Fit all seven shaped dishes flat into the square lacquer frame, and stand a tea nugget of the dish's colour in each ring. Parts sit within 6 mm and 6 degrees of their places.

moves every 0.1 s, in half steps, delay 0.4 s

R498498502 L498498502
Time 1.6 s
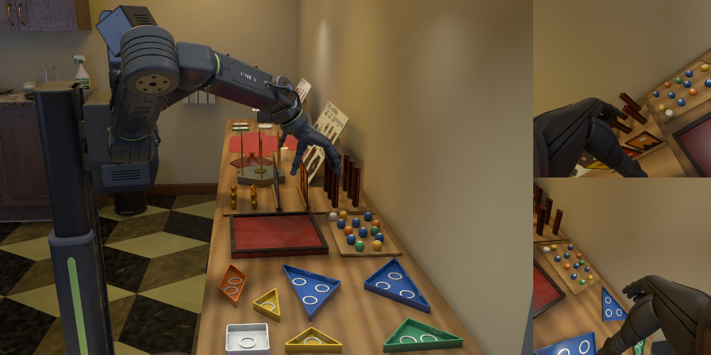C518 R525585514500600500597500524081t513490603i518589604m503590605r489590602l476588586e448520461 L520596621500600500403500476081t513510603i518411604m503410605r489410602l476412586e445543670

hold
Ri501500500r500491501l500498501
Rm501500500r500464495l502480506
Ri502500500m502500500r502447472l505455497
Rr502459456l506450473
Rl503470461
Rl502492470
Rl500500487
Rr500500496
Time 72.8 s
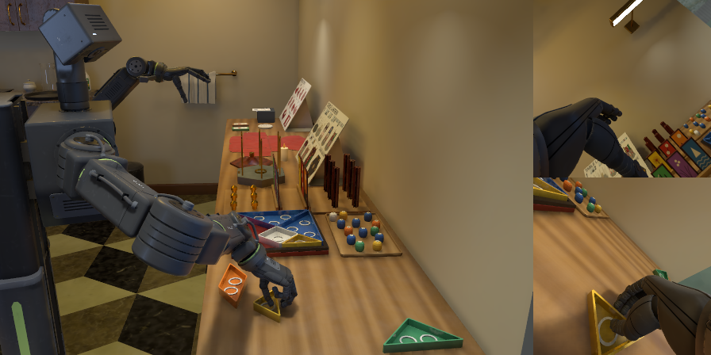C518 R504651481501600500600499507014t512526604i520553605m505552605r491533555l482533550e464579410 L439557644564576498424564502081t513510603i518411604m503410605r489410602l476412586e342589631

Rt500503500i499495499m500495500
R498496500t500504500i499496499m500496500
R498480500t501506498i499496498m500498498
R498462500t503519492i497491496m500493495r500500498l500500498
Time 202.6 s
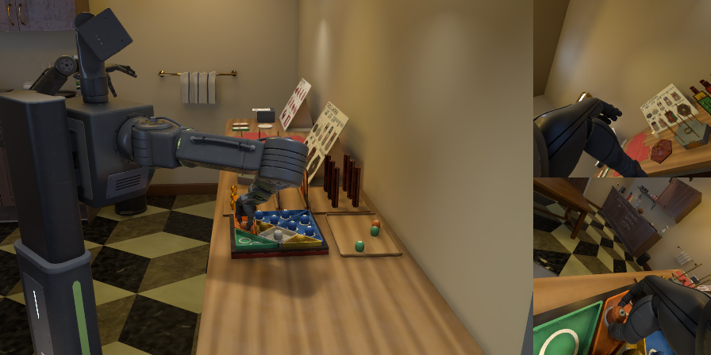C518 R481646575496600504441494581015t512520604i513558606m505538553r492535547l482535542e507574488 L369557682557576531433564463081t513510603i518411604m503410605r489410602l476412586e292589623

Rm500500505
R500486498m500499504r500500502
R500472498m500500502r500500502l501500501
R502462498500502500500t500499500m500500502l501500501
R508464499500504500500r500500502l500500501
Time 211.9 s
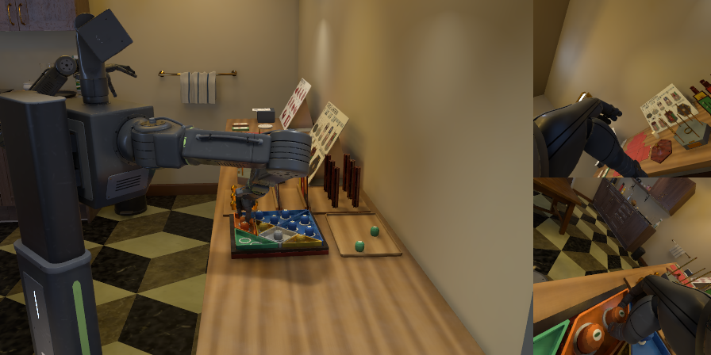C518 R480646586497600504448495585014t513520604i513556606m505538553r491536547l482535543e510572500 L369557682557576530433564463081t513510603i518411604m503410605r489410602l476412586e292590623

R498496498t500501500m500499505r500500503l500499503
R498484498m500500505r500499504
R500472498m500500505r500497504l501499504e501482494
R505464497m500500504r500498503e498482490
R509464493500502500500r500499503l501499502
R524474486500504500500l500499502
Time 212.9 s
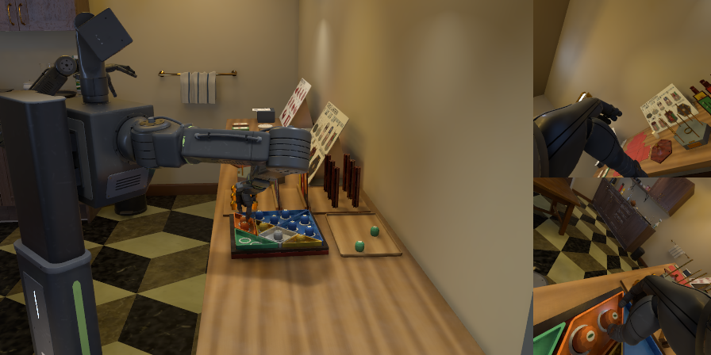C518 R480641586497600505449495586017t513518604i513560606m506537561r491534553l482533548e510570498 L369557682557576531433564463081t513510603i518411604m503410605r489410602l476412586e292589623

R635500436500520500500
R644500433500522500500
R648500432500524500500
R648500432500524500500e493498481
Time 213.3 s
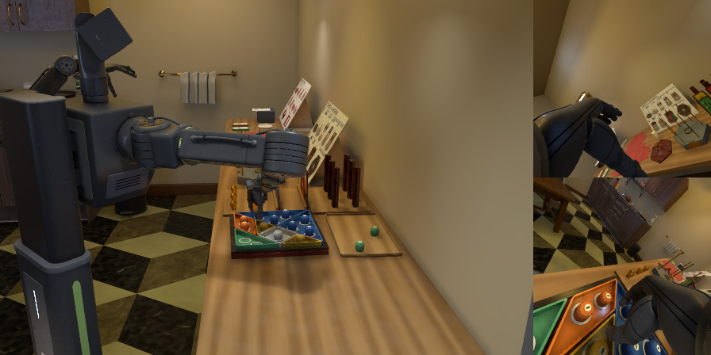C518 R491639581498600505454495589022t513515605i513564606m506537562r492534555l482533550e507570491 L369557682557576530433564463081t513510603i518411604m503410605r489410602l476412586e292589623

R648500432498524498500
R648498434498522498500
R644500433498522498500
R635498438498522498500
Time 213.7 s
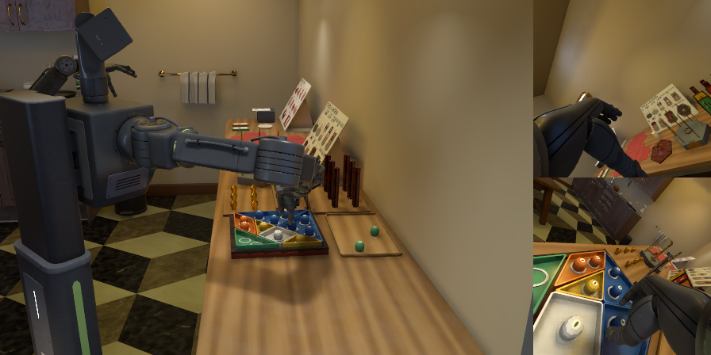C518 R515639571497600505465494594023t512515604i513564606m506537562r492534555l482533550e504572482 L369557682557576531433564463081t513510603i518411604m503410605r489410602l476412586e292589623

R620500446498520498500
R594506458498516498500
R570514468500512498500e513506534
R544520480
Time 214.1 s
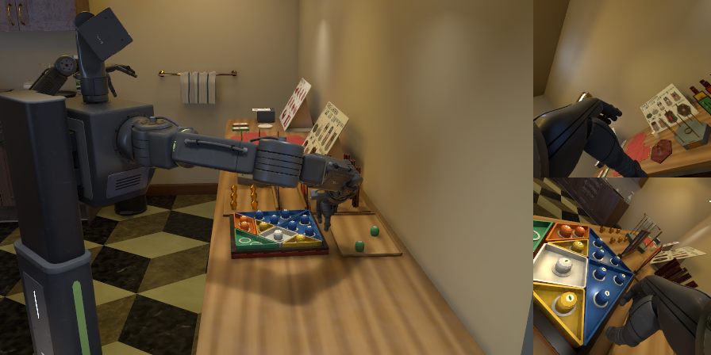C518 R540639560498600505478494597023t512515604i513564606m506537562r492534555l482533550e504572482 L369557682557576531433564463081t513510603i518411604m503410605r489410602l476412586e292589623

R528522488
R513518494498502498500
R505512497
hold
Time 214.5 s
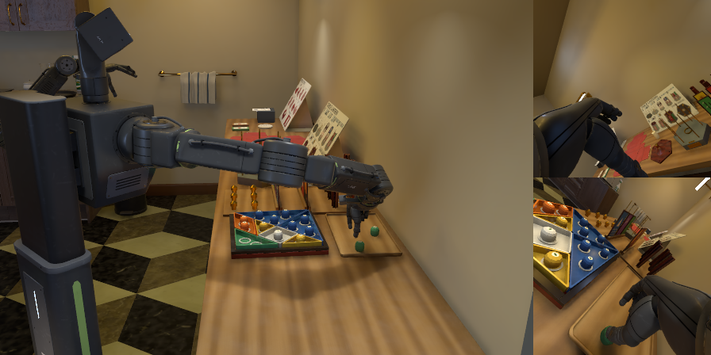C518 R558640552498600506488494599023t512515604i513564606m506537562r492534555l482533550e506574488 L369557682557577531433564463081t513510603i518411604m503410605r489410602l476412586e292589623

hold
hold
R498508500
R498518500
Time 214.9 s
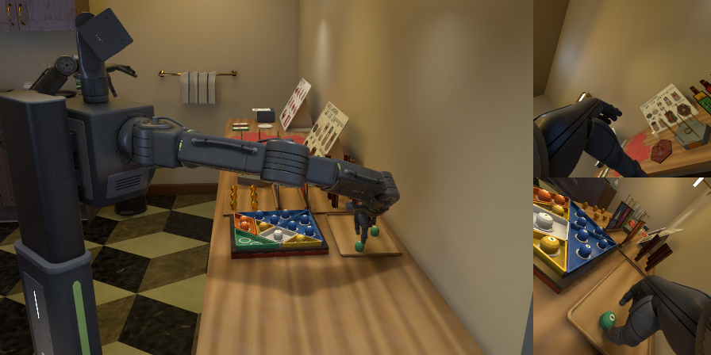C518 R562644550499600505489494599023t512515604i513564606m506537562r492534555l482533550e507575491 L369557682557577531433564463081t513510603i518411604m503410605r489410602l476412586e292589623

R498526502
R498528502
R498522500
R498516500t500504500i500496500
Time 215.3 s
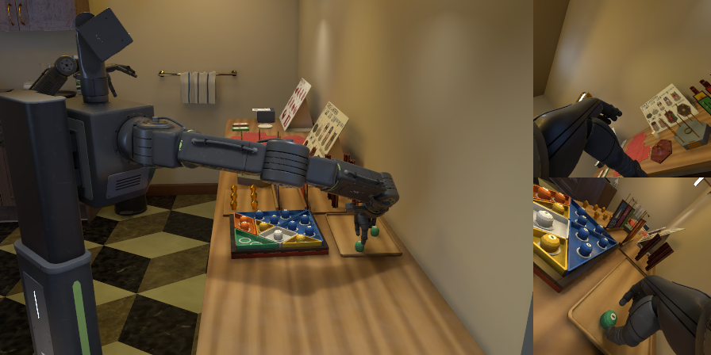C518 R562645550499600505489495599023t512515604i513564606m506537562r492534555l482533550e507575491 L369557682557576531433564463081t513510603i518411604m503410605r489410602l476412586e292589623

Rt500506500i500494500
Ri500494500
Rt500505500i500494500
Rt500504500i500495500
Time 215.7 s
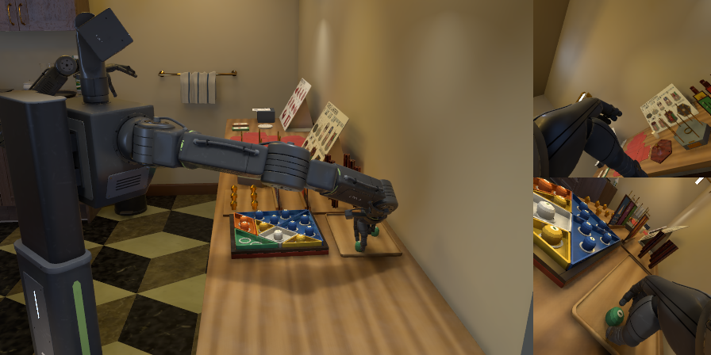C518 R562649551499600505490495599023t512515604i513564606m506537562r492534555l482533550e508577493 L369557682557577531433564463081t513510603i518411604m503410605r489410602l476412586e292589623

Rt500501500i500497500
Rt500505499i500494498r500500499
Rt501510497i501489496m500500497r500500498l501500498
R498496498r500500497
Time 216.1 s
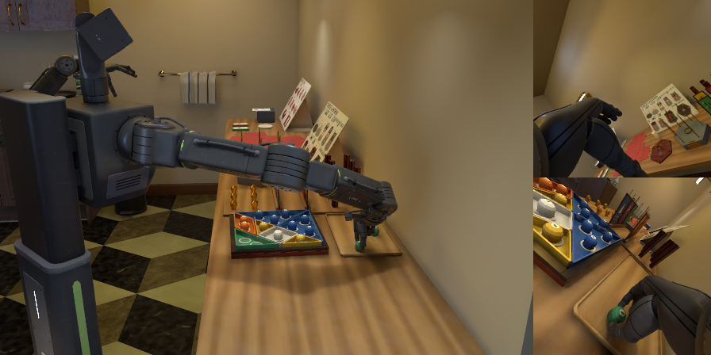C518 R561650551499600505490495599013t513521605i513557606m506537562r492534555l482533550e508578493 L369557682557577531433564463081t513510603i518411604m503410605r489410602l476412586e292589623

R498480498t501512497i502489497l501500498
R496458499i502490498m500500497r500500498l501500498
R488438500500496500500r500500498
R472430500500490500500m500500497r500500498l500500498
R441444499500480500500
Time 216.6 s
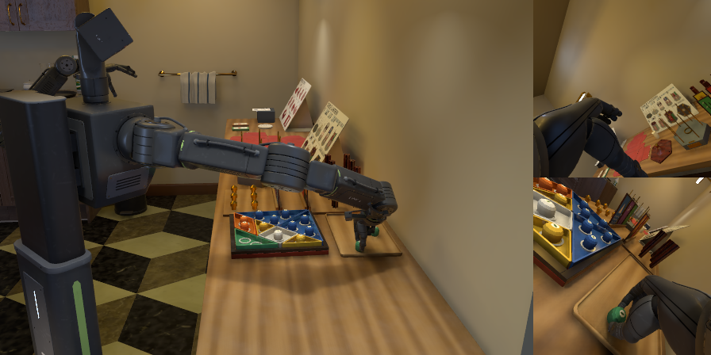C518 R561650551499600505490495599012t513521604i513555605m506537560r492534553l482533548e508578493 L369557682557577531433564463081t513510603i518411604m503410605r489410602l476412586e292589623

R407466498500468500500i501489497m500500498r500500498l500500498
R373486498500456502500
R348494499500446502500m500500498r500501498l500501499
R332498498502440502500
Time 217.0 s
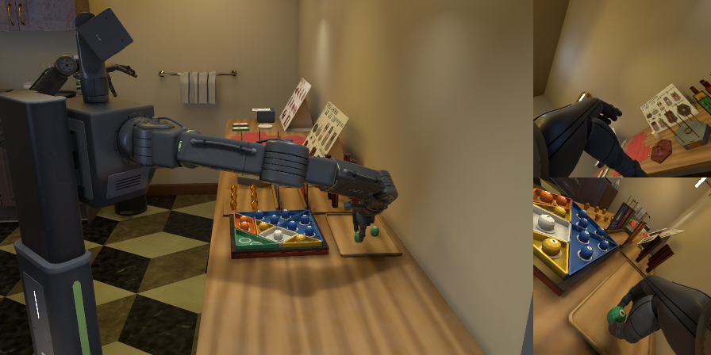C518 R560641551500600505488495599012t512522604i513556605m506537557r492533551l483533546e507574489 L369557682557577531433564463081t513510603i518411604m503410605r489410602l476412586e292589623

R326498499502438502500
R324498499502438502500
R328498500499440504500m500501499r500501499l500501499
R344502498499446504500
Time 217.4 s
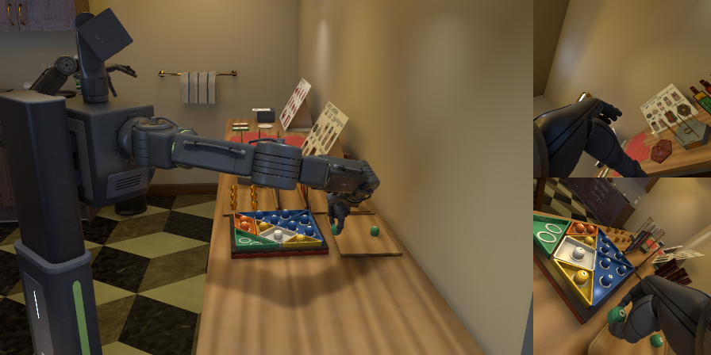C518 R541637551499600504466496594012t512522604i513555605m506537554r492533549l482533544e502572478 L369557682557577531433564463081t513510603i518411604m503410605r489410602l476412586e292589623

R367506498500452502500
R399512499500464502500
R427514499500474502500
R456512499501484504500r499501499l500501500
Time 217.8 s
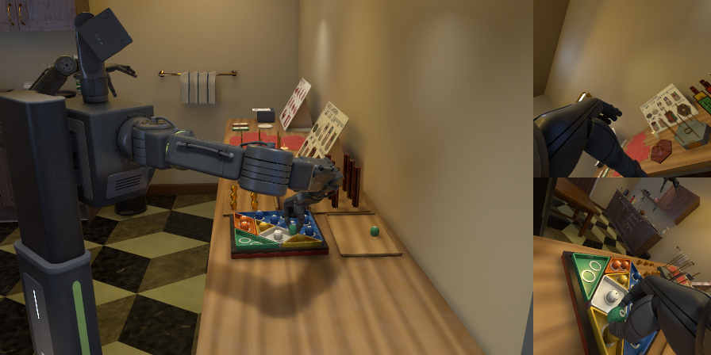C518 R512637551498600504435495576012t512522604i513555605m506537553r492534548l482534544e498572471 L369557682557577531433564463081t513510603i518411604m503410605r489410602l476412586e292589623

R474508498
R488504498500496502500
hold
hold
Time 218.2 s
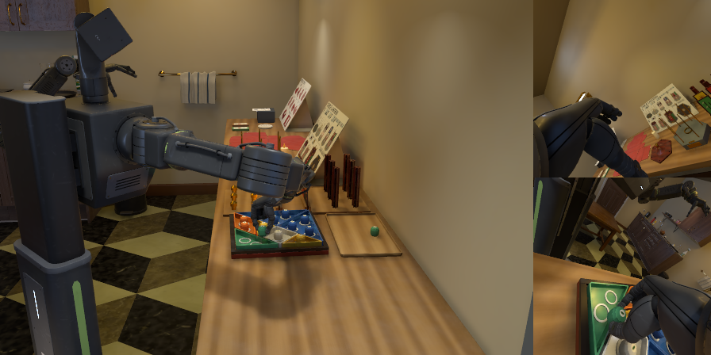C518 R493639551497600503419496559012t512522604i513555605m506538553r492535547l482535543e497573470 L369557682557577531433564463081t513510603i518411604m503410605r489410602l476412586e292589623

hold
R498508498
R498518498
R499524496
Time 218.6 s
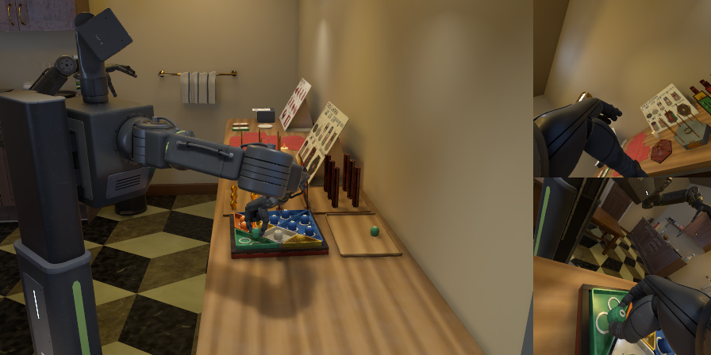C518 R490640550495600503417495556012t512522604i513555605m506538553r491536547l481535543e498573471 L369557682557577531433564463081t513510603i518411604m503410605r489410602l476412586e292589623

R501526496
R500522498
R500518498
R498510498
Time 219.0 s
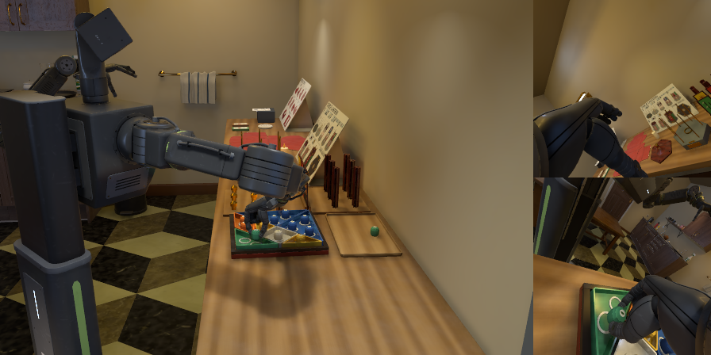C518 R490642550495600502417495556012t512522604i513555605m506538553r491536547l481535543e498573471 L369557682557576531433564463081t513510603i518411604m503410605r489410602l476412586e292589623

R498506498t501508498i501492498
Rt500503499i500497499
Rt500499500i500501500
Rt500499500i500501500
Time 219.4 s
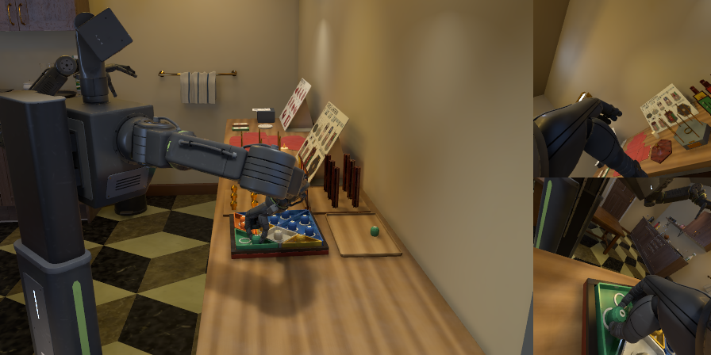C518 R490645550495600502417495556012t512522604i513555605m506538553r491536547l481535543e499574473 L369557682557577531433564463081t513510603i518411604m503410605r489410602l476412586e292589623

Rt500498500i500502500
Rt500498500i500502500
Rt500497500i500503500
Rt500499500m500499503r500500501l500500501
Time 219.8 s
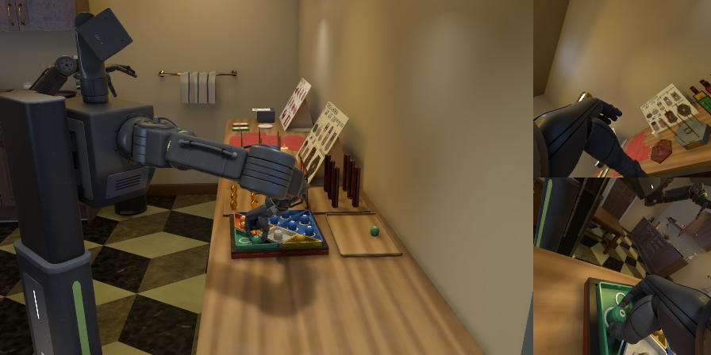C518 R490646550495600502417495556014t512520604i513557605m506538553r491536547l481535543e499574473 L369557682557577531433564463081t513510603i518411604m503410605r489410602l476412586e292589623

R498498500m500500505r500498505l501497503
R498486500m500500505r500499504l500499503
R500472498m500500505r500499506l501499504
R504464499502502500500m500499504
R510464502502506500500m500499504r500500504l501499502
R527474506502514500500l500499502
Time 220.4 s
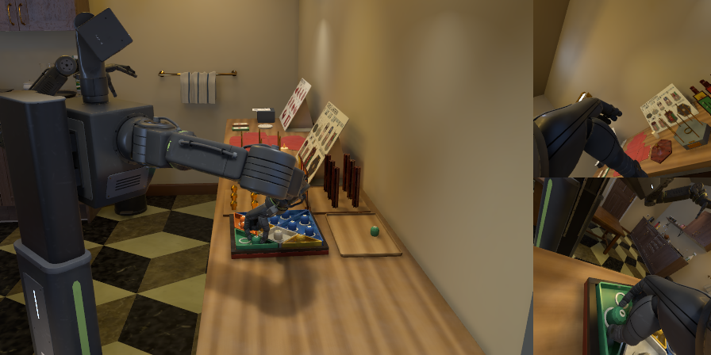C518 R490646550495600502417495556018t512518604i513560606m506537556r491534550l482534545e499574473 L369557682557577531433564463081t513510603i518411604m503410605r489410602l476412586e292589623

R549486512502522502500t500497500i500503500
R578496520501536504500t500496500
R603498528503548505500
R626500534506558503500i500501500
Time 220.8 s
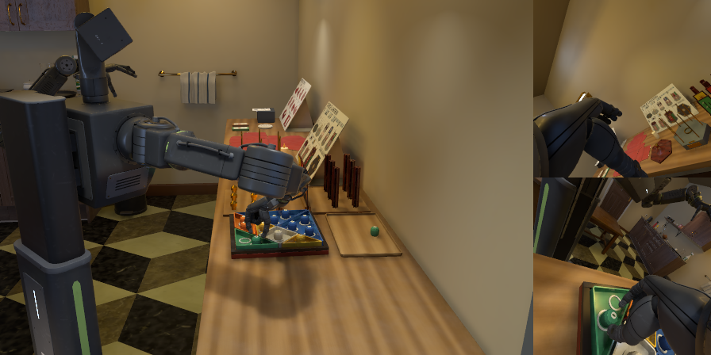C518 R491640551495600503418494557018t512518604i513561606m506536562r491534555l482533549e498573471 L369557682557576531433564463081t513510603i518411604m503410605r489410602l476412586e292589623

R644500537506566503500
R654500540508572501500e524500538
R658500541508574501500e527496545
R658498541508574499500e527498551
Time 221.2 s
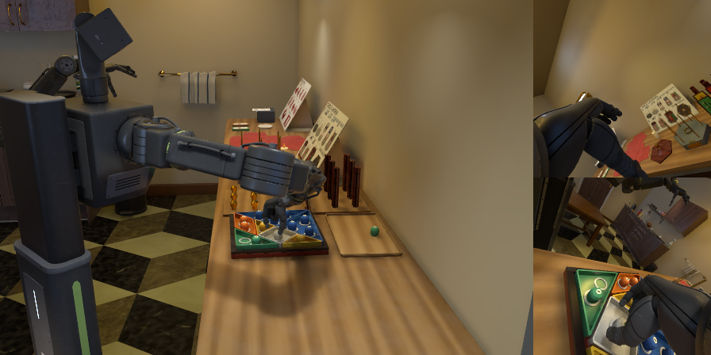C518 R505639555494600505433492574023t512515604i513563606m506536562r491534556l482533550e499573472 L369557682557576531433564463081t513510603i518411604m503410605r489410602l476412586e292589623

R658498541508574499500
R658498541509574497500
R656500540509574497500
R644500538507568495500
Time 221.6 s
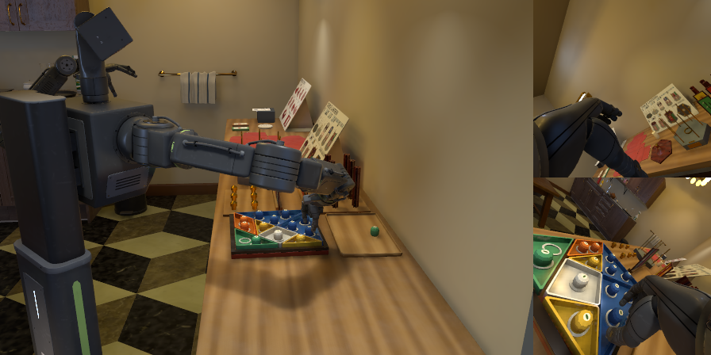C518 R531640562494599512468487594023t512514604i513564606m506536562r491534556l482533550e502573479 L369557682557577531433564463081t513510603i518411604m503410605r489410602l476412586e292589623

R626500534507562495500
R599506526505550495500
R574510520505538495500
R549518512503524496500
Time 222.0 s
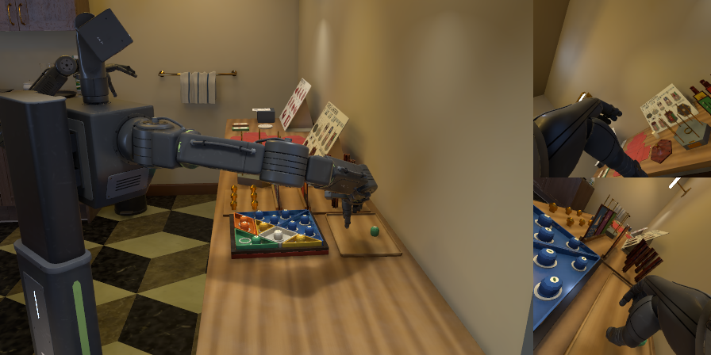C518 R557640569500599517510483598023t512514604i513564606m506536562r491534556l482533550e507575490 L369557682557576531433564463081t513510603i518411604m503410605r489410602l476412586e292589623

R529522507501514496500
R514518504500508498500
R504512501500504498500
hold
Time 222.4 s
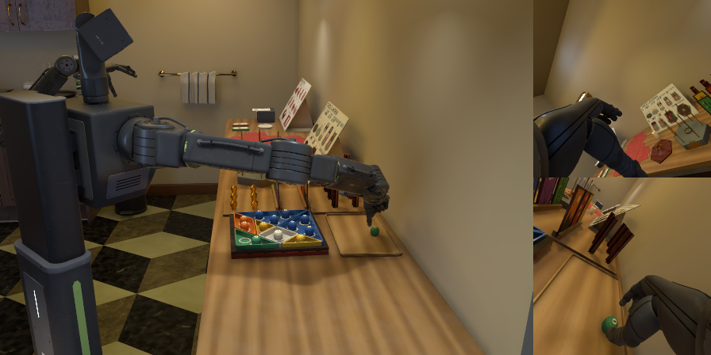C518 R574641574506598519536480591023t512514604i513564606m506536562r491534556l482533550e510577501 L369557682557577531433564463081t513510603i518411604m503410605r489410602l476412586e292589623

hold
hold
R498510500
R498518500
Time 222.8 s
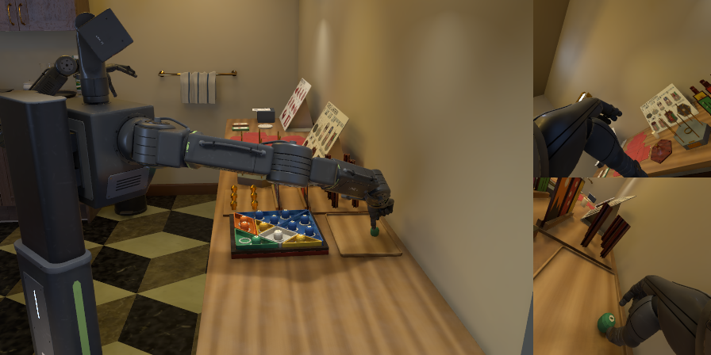C518 R577644575508598519540479589023t512514604i513564606m506536562r491534556l482533550e510580505 L369557682557577531433564463081t513510603i518411604m503410605r489410602l476412586e292590623

R498526500
R498526498
R498524498
R498516500t501503500i500496500
Rt501505500i500494500
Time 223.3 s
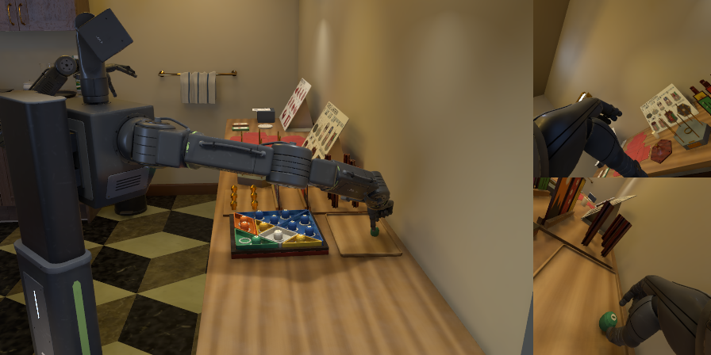C518 R577645575508598519540479589023t512514604i513564606m506536562r491534556l482533550e510581505 L369557682557576531433564463081t513510603i518411604m503410605r489410602l476412586e292589623

Ri500494500
Rt500504500i500494500
Rt500504500
hold
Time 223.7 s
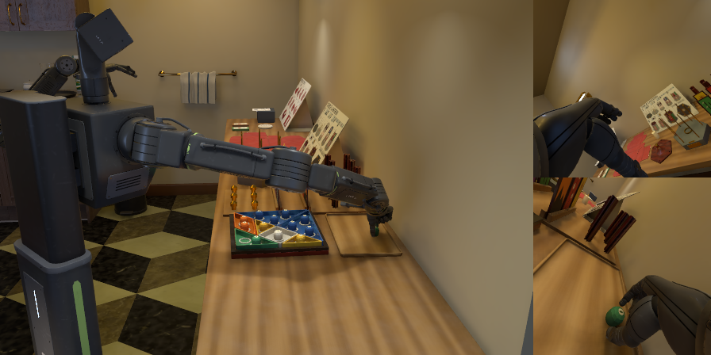C518 R577650575508598519540479589022t512515604i513563606m506536562r491534556l482533550e510584506 L369557682557577531433564463081t513510603i518411604m503410605r489410602l476412586e292589623

Ri501495499
Rt500506498i501490497m500500498r500500498l501501499
R498496498t501509498i502488497m500500497l501500498
R498482498t501510498r500500497l501500498
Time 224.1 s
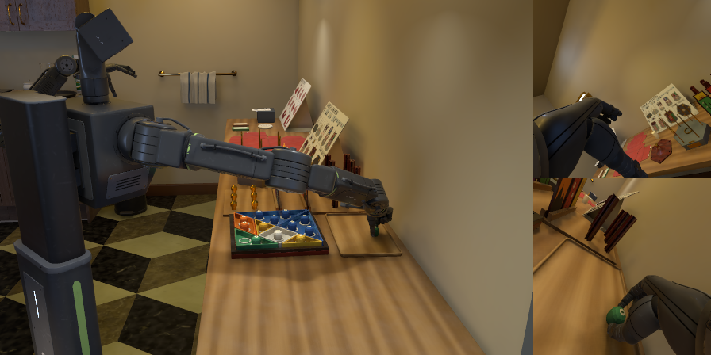C518 R577650575508598519540479589014t513520604i513557606m506536562r491534556l482533550e510584507 L369557682557576531433564463081t513510603i518411604m503410605r489410602l476412586e292589623

R498462498t501511498m500500497l501500498
R492440499500498500500r500500498l501500498
R483430495500496500500m500500497r500500498l500500498
R463442492500492500500r500500498l500500498
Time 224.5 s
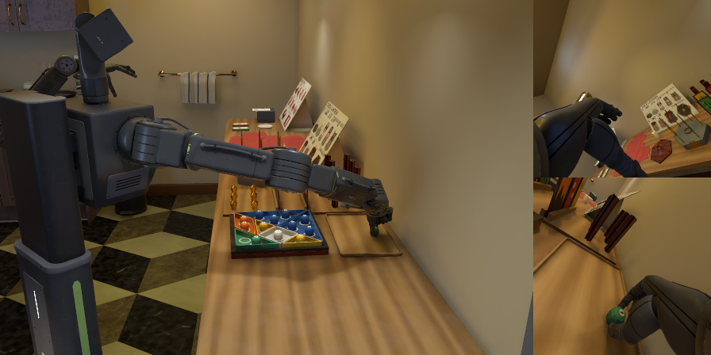C518 R577650575508598519540479589013t513520604i513554605m506536561r491534554l482533549e510584506 L369557682557577531433564463081t513510603i518411604m503410605r489410602l476412586e292589623

R441464487500486500500m500500497r500500498l500500498
R414482483500478500500
R390492477500472500500m500500498r500501498l500501499
R367496473500468502500
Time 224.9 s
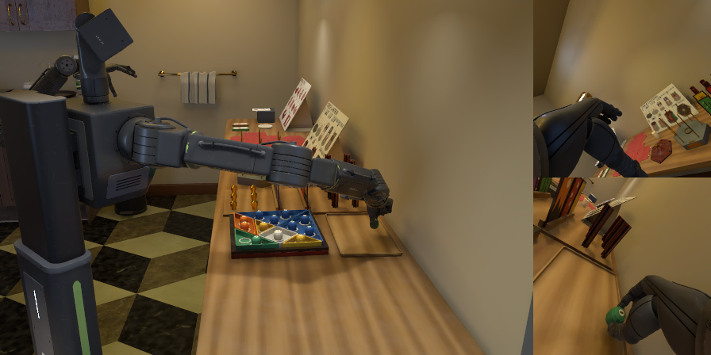C518 R576642575508598519539479590013t513520604i513554606m506536557r491534552l483533546e510579503 L369557682557577531433564463081t513510603i518411604m503410605r489410602l476412586e292590623

R349498470502464502500
R339498469502462502500m500501499r500501498l500501499
R337500467500460502500
R337500467500460502500
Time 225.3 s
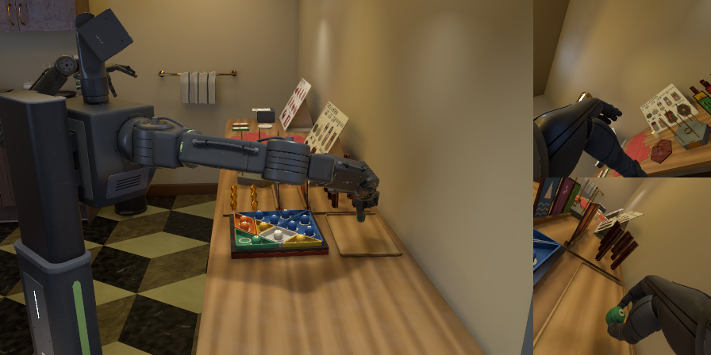C518 R563637573507598519529479593013t513520604i513554606m506537554r492534550l482533544e507574491 L369557682557577530433564463081t513510603i518411604m503410605r489410602l476412586e292589623

R335500468499460504500
R335500468499460504500
R337498469500460502500
R345498470500462502500
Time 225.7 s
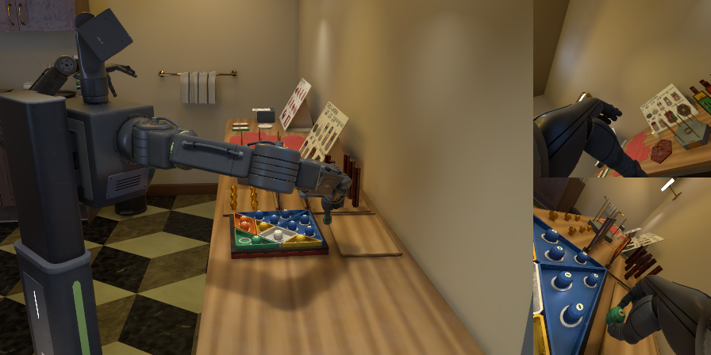C518 R538637567503598521509479597013t513520604i513554606m506537553r492535547l482535543e501573476 L369557682557576530433564463081t513510603i518411604m503410605r489410602l476412586e292589623

R357498472500464502500t502511497r500501500
R380500475500470502500
R404502481500476502500
R431504487500482502500
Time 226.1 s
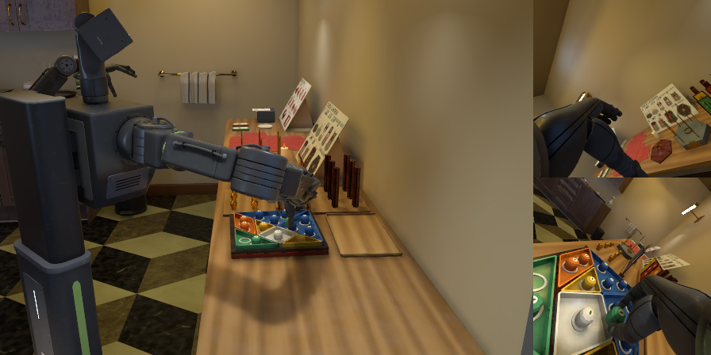C518 R510637562498598520487480597013t513520604i513554606m506537553r492535547l482535543e494572466 L369557682557577530433564463081t513510603i518411604m503410605r489410602l476412586e292589623

R453506491500488502500
R473504494502492502500
R484504496
R492502497500498502500
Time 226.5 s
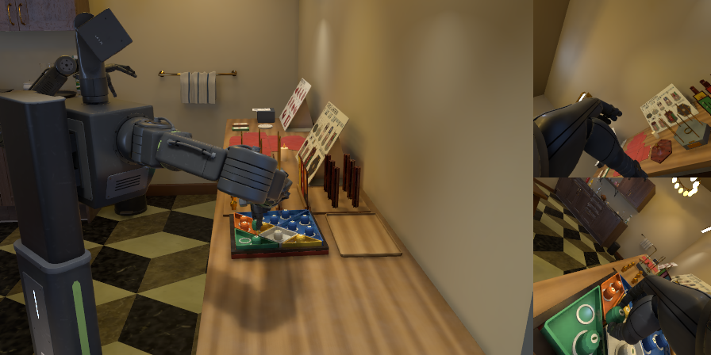C518 R488637558495598520470480593013t514520604i513554606m506537553r492536547l482535543e489571461 L369557682557576531433564463081t513510603i518411604m503410605r489410602l476412586e292589623

hold
hold
hold
R500510500
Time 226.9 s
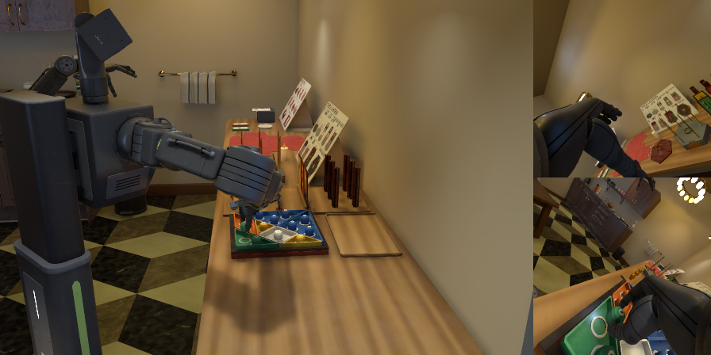C518 R482638557493598520465479591013t514520604i513554606m506537553r492536547l482535543e489571460 L369557682557576531433564463081t513510603i518411604m503410605r489410602l476412586e292589623

R500522500
R500530500
R502532500
R502528500
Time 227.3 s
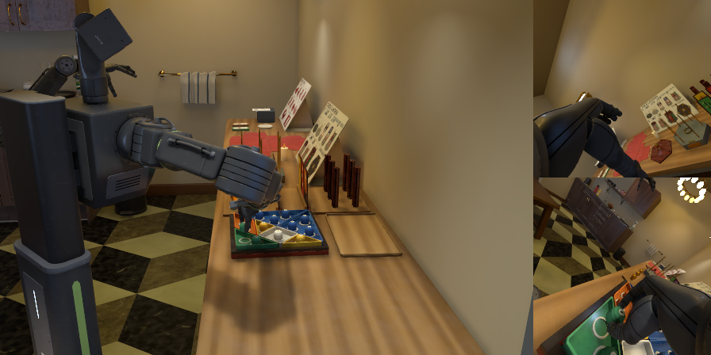C518 R482638557492598519465479591013t514520604i513554606m506537553r492536547l482535543e489571460 L369557682557576531433564463081t513510603i518411604m503410605r489410602l476412586e292589623

R500522500
R500514500
Rt501508499i500492498
R500504498t500503499i500497499
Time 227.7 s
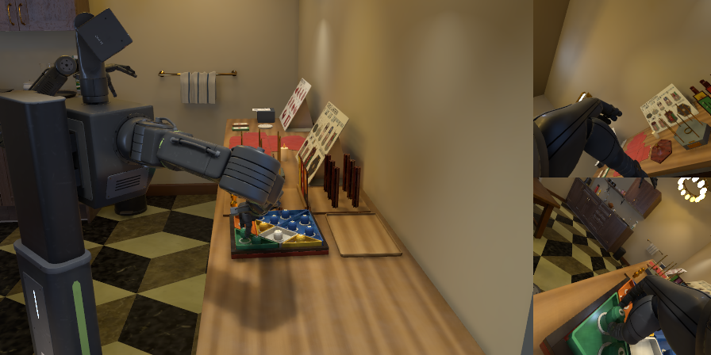C518 R482643557492598519465479591013t514520604i513554606m506537553r492536547l482535543e490572462 L369557682557576531433564463081t513510603i518411604m503410605r489410602l476412586e292589623

Rt500499500i500501500
R498500498t500499500i501501500
Rt500498500i501502500
Rt500498500i500502500
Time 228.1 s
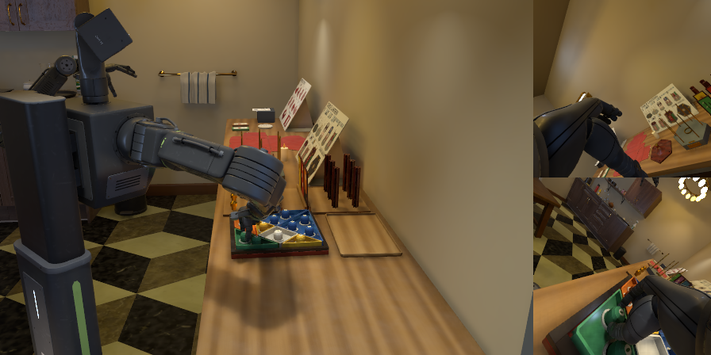C518 R482646557492598519465479591013t514520604i513554606m506537553r492536547l482535543e492573464 L369557682557576531433564463081t513510603i518411604m503410605r489410602l476412586e292589623

Rt500498500i500502500
Rt500499500i500504500m500499503r500500501l500499502
R500496498t500501500i500503500m500499506r500498505l500498504
R500480498t499501500i499502500m500499506r500499503l500499503
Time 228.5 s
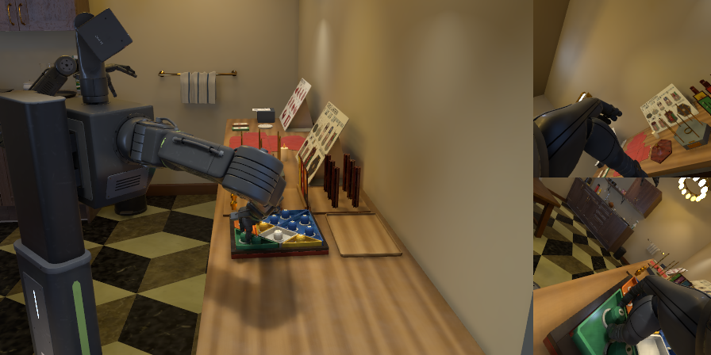C518 R482646557492598519465479591017t514518604i514557606m506537553r492536547l482535543e492573464 L369557682557576531433564463081t513510603i518411604m503410605r489410602l476412586e292589623

R500458498m499500505r500498503
R505428493502502500500m499500503r500498503l501500501e467492467
R515406482502506500500t500498500i500503499m500500502e452492454
R534400463504512501500t500492500i500508499r500500502l500500501e432494441 Le500502500
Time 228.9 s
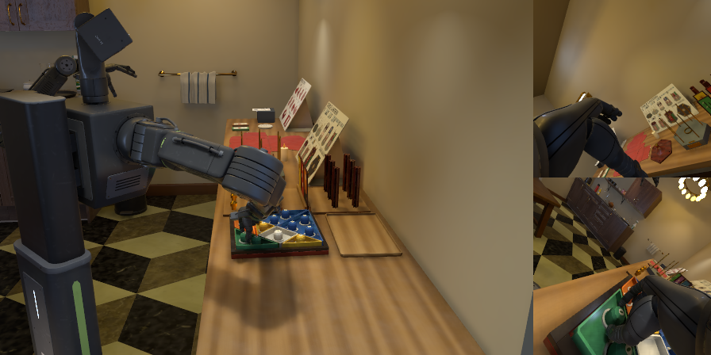C518 R482646557492598519465479591019t513517604i513560606m506536557r492535550l482533546e492573464 L369557682557576531433564463081t513510603i518411604m503410605r489410602l476412586e292589623

R553408443506518501500t500487500i500513500l500500501e419496437
R577436421510526504500t500484500i500516500r500500501l500500501e409506437
R596466402512534504500t500487500i500513500m500500501r500500501l500500501
R609488387514538504500t500492500l500500501
